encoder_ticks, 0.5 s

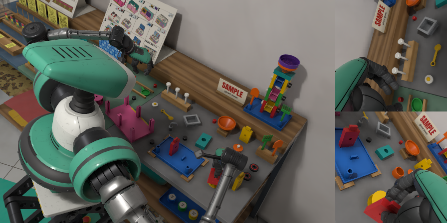R joints 38 69 -13 120 91 -77 -17, 463 -249 135, -1 -1 -100, 61 80 -2, 9, tips 15 34 124, 23 59 125, 6 57 126, -10 43 56, -22 42 51. L joints 75 98 -46 136 81 -66 14, 439 313 197, 12 24 -96, -91 42 -1, 21, tips 15 -29 125, 24 -65 125, 6 -65 126, -10 -40 66, -22 -39 60. Torso joints 174. Base. Camera -131 -755 1079, 42 61 -67, 87 -49 10
2486,2831,1898,3410,3078,1171,1857,9,15,34,124,23,59,125,6,57,126,-10,43,56,-22,42,51,2896,3162,1526,3597,2964,1295,2208,21,15,-29,125,24,-65,125,6,-65,126,-10,-40,66,-22,-39,60,174,0,0,2048

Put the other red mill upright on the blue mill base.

2669,2607,1721,3373,3127,1004,1642,0,17,55,116,21,49,121,5,47,120,-10,44,56,-21,42,51,2896,3162,1526,3597,2965,1296,2208,21,15,-30,125,24,-65,125,6,-65,126,-10,-40,66,-21,-39,60,174,0,0,2048
